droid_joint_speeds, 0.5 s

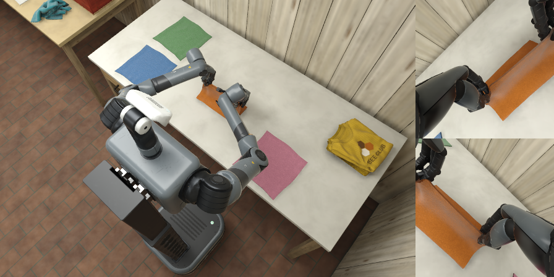R joints 50 11 -64 70 27 -66 60, 606 85 888, -16 1 -99, 97 17 -16, 0, tips 17 36 125, 24 52 125, 6 53 126, -13 48 121. L joints 25 40 -27 86 42 -74 19, 595 292 888, -33 1 -94, -94 11 33, 0, tips 17 -43 121, 25 -59 125, 6 -61 125, -13 -52 121. Torso joints 762. Base. Camera -95 -410 2230, 30 32 -90, 66 -75 -4

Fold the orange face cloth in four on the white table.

[0.12, -0.23, -0.02, -0.60, 0.16, 0.28, -0.18, 1.00, 0.000, 0.000, 0.000, 0.000, 0.000, 0.000, 0.000, 0.000, 0.000, 0.000, 0.000, 0.000, 0.27, -0.18, -0.12, -0.59, 0.09, 0.11, -0.18, 1.00, 0.000, 0.000, 0.000, 0.000, 0.000, 0.000, 0.000, 0.000, 0.000, 0.000, 0.000, 0.000, 0.000, 0.000, 0.000, 0.000]
